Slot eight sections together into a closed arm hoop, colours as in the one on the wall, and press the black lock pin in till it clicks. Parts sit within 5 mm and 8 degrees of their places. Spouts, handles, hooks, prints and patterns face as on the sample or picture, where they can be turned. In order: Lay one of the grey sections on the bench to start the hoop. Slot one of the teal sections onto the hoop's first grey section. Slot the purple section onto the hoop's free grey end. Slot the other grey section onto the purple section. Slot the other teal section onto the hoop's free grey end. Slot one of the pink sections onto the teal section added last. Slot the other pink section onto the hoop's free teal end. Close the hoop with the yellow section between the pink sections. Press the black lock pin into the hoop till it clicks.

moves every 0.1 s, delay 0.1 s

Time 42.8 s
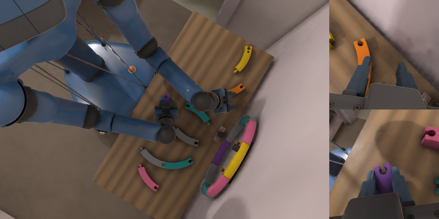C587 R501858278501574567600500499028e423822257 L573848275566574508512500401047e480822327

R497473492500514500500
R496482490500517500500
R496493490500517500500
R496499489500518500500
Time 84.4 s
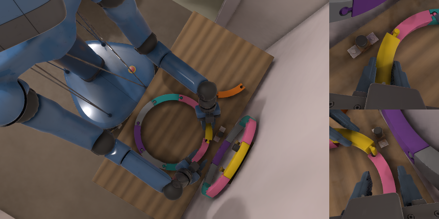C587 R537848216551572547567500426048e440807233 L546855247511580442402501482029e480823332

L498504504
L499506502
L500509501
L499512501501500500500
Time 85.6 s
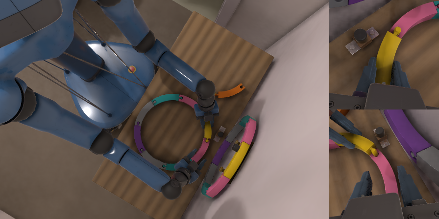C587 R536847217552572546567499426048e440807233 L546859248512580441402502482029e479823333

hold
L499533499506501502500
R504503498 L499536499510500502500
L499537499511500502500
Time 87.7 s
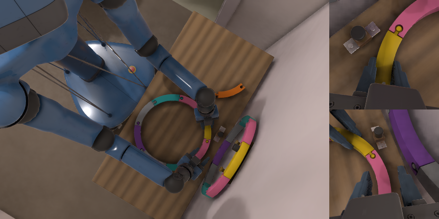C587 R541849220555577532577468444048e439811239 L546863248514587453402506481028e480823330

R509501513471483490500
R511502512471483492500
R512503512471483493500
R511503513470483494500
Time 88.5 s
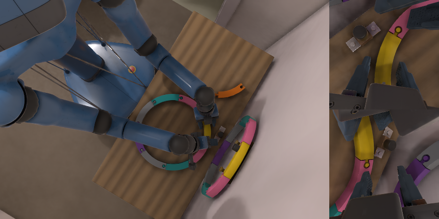C587 R550850231562578490575444536048e436816254 L546856250514587452402506481047e480823330

R511501513470484501500 L502474528496501500500
R510500513469485502500 L504481539494501500500
R510500513469485503500 L505490545493500501500
R509502513470485505500 L505496547493500501500
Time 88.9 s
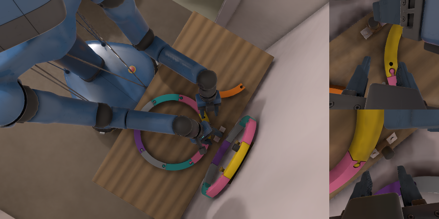C587 R554850236564572473565469569048e438816260 L547849265514583445402504481047e476825339

R509504511473487505500 L505498548493501500500
R507508508480491504500 L505498548493501500500
R504510505486494503500 L505498547493500500500
R502507503 L505499545494500500500
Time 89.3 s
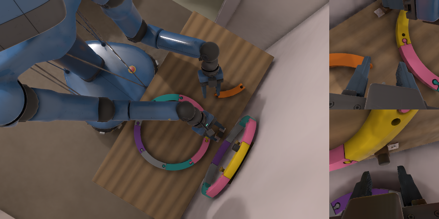C587 R557853240565565460554498584048e440814264 L550848286513576436402502482047e469827347

L504499542494501501500
R500500500500500500500 L503499533495501501500
L502500523497500500500
L501500511
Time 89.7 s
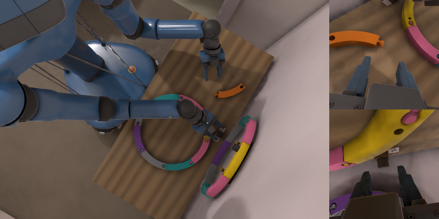C587 R558854241565565459553500584048e440814264 L551848301512571431402500483047e467827349

L501500503
hold
hold
R505505496
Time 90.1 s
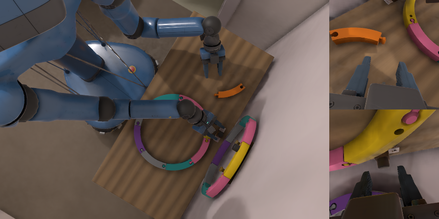C587 R558854240565565459554500584048e440814264 L551848302512571431402500482047e467827349

R510510493
R511511492499500500500
R509510494
R505506497
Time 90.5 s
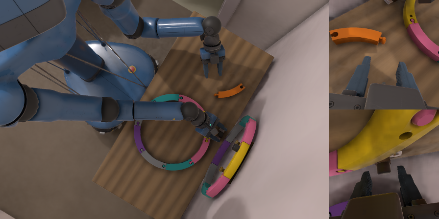C587 R562859238565564459554500584048e445811263 L551848302512571431402500482047e467827349

R501502499
hold
R500499500500500499460
R500500500500500499460
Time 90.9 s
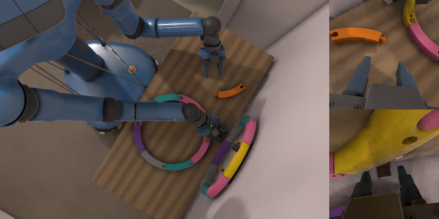C587 R562859237565564459554500584048e445811263 L551848302512571431402500482047e467827349

R500500500500500500460
R500500500500500500461
hold
hold
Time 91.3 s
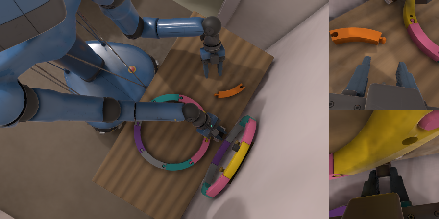C587 R563859237565564459554500584022e445811263 L551848302512571431402500482047e467827349

hold
hold
R500496500
R500492500
R500489500
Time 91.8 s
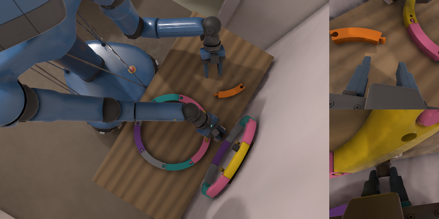C587 R563857237565564459554500584022e445811263 L551848302512571431402500482047e467827349

R498488501
R492489505500499500500
R484491512500498500500
R478491521500493500500
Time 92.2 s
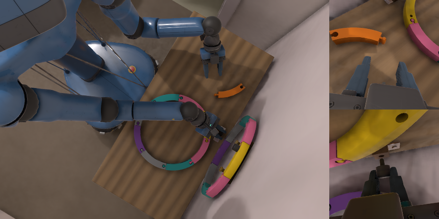C587 R558852241566564461551500586022e440814264 L551848302512571431402500482047e467827349

R474491529500488500500
R475492532500486500500
R478495530500485500500
R484501523500488500500
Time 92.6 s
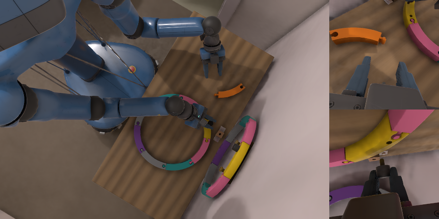C587 R548849253572564474534500594022e426821266 L551848302512571431402500482047e467827349

R491507514500493500500
R496506506500497500500
R499503502
hold
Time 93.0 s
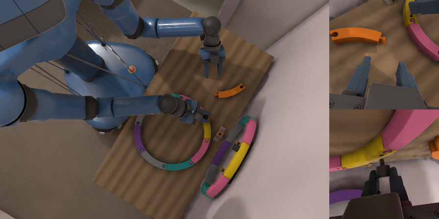C587 R546852257574564479528500596022e423822266 L551848302512571431402500482047e467827349

R500499500
hold
R500503500
R500507500
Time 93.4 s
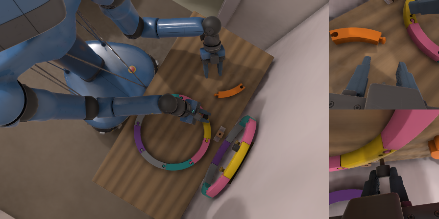C587 R546852257574564479528500596022e423822266 L551848302512571431402500482047e467827349

R500508500
R500509500
R500511500
R499514500
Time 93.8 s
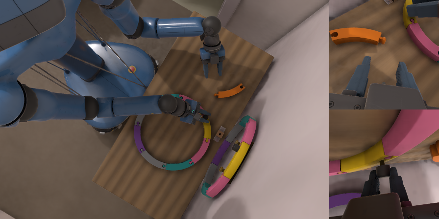C587 R546855257574563478528500596022e423822266 L551848302512571431402500482047e467827349

R500517499
R500518499
R500518499
hold
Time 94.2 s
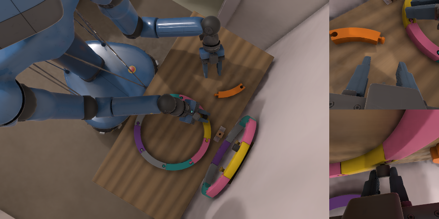C587 R545855257576561478528500596022e422822266 L550847302512571431402500482047e467827349

hold
R500523499
R500527499
R500524499
hold
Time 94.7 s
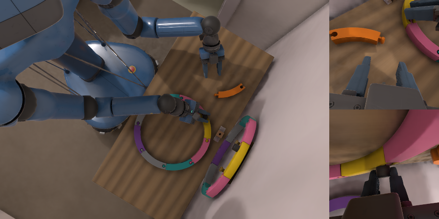C587 R546857257576561478528500596022e422822266 L550847302512571431402500482047e467827349

hold
R499520499501500503500
R499516499
R499512499501500502500
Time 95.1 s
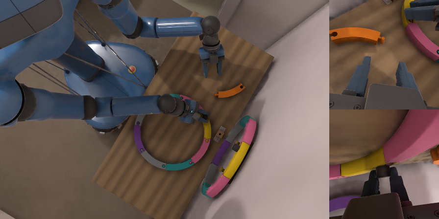C587 R546857257576561478528500596022e422823266 L551848302512571431402500482047e467827349

R499508500
R499503500500500501500
R499500500500499500500
R499499500
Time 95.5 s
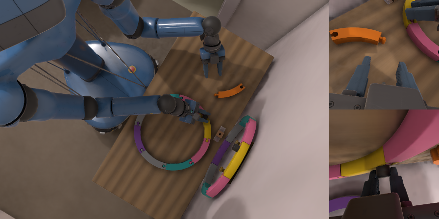C587 R546857257576561478528500596022e421823266 L551848302512571431402500482047e467827349

R499499500500500500500
hold
hold
R499499500500500500525
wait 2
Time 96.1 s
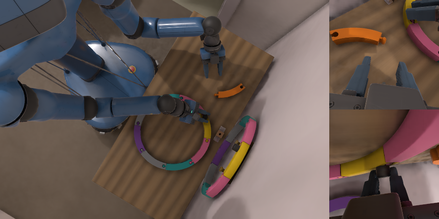C587 R546856257576562479527499596022e421823266 L551848302512571431402500482047e467827349

hold
hold
hold
hold
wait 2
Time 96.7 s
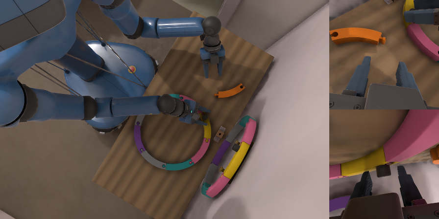C587 R545856257576562479527499596047e421823266 L551848302512571431402500482047e467827349

hold
R500495500
R500487500
R495477501
R487470504
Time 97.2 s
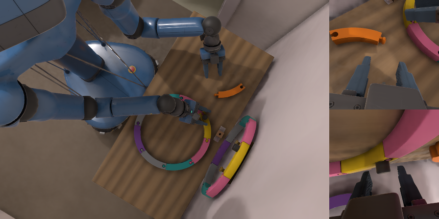C587 R545852257576562479527500596047e420823266 L551848302512571431402500482047e467827349

R478469507
R473472508
R474479507
R480485506
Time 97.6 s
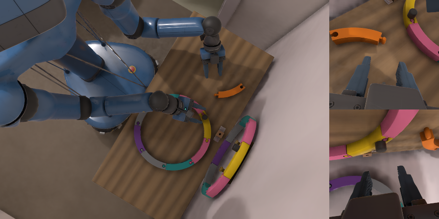C587 R535840260576561479527499596047e413825266 L551848302512571431402500482047e467827349

R489491504
hold
R499500500
hold
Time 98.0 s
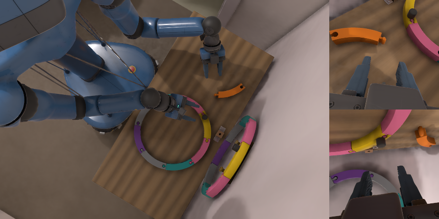C587 R531836261576562479527499596047e411826266 L551848302512571431402500482047e467827349

hold
R500500500
hold
hold
